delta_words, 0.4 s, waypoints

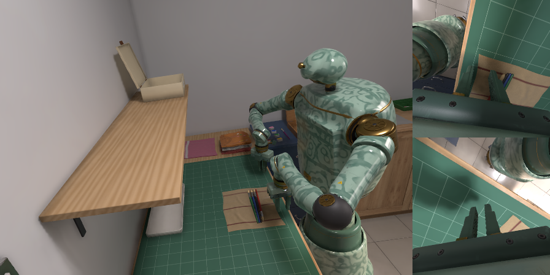R 202 770 1126, 0 100 0, 72 0 -69, 15. L 215 734 786, 1 100 0, -99 1 -11, 30. Base. Camera 1606, -6 43 90, 99 13 0

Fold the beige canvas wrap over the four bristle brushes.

R left 1 tipaway 0 L left 1 B496512443
